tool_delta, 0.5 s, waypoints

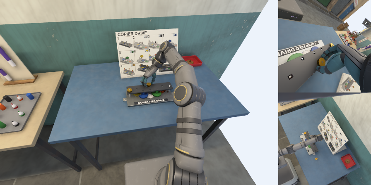R 58 498 542, 0 100 0, -88 0 -48, 32, tips 13 17 104, 20 62 106, 5 62 105. Base. Head -9 47. Camera 573, 0 73 69, 100 0 0

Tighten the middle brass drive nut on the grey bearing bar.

R500500501500500504489t500505500i500492500m500494500 B500500500
